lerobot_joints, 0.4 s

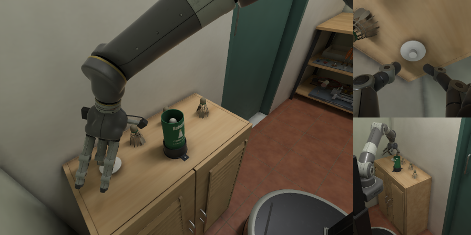R joints -25 57 0 65 -11 47 -108, 768 342 89, 27 15 -95, -50 87 0, 45, tips 0 -35 176, 30 124 157, 0 33 178, -30 125 157. Torso joints 764. Camera 375 523 515, 43 -63 -65, -85 -53 -6
{"j1.pos": -25.1, "j2.pos": 57.1, "j3.pos": 0.5, "j4.pos": 64.8, "j5.pos": -10.8, "j6.pos": 46.6, "j7.pos": -107.8, "grip.pos": 29, "thumb_x.pos": 0.0, "thumb_y.pos": -34.9, "thumb_z.pos": 175.6, "index_x.pos": 30.3, "index_y.pos": 124.5, "index_z.pos": 157.0, "middle_x.pos": 0.0, "middle_y.pos": 33.1, "middle_z.pos": 178.1, "ring_x.pos": -30.3, "ring_y.pos": 124.6, "ring_z.pos": 156.9, "t1.pos": 764.3}

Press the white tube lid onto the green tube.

{"j1.pos": -25.4, "j2.pos": 58.9, "j3.pos": 0.6, "j4.pos": 64.2, "j5.pos": -10.0, "j6.pos": 42.9, "j7.pos": -106.2, "grip.pos": 29, "thumb_x.pos": 0.0, "thumb_y.pos": -34.6, "thumb_z.pos": 175.6, "index_x.pos": 30.3, "index_y.pos": 124.3, "index_z.pos": 157.4, "middle_x.pos": 0.0, "middle_y.pos": 33.3, "middle_z.pos": 177.2, "ring_x.pos": -30.3, "ring_y.pos": 124.3, "ring_z.pos": 156.9, "t1.pos": 764.4}
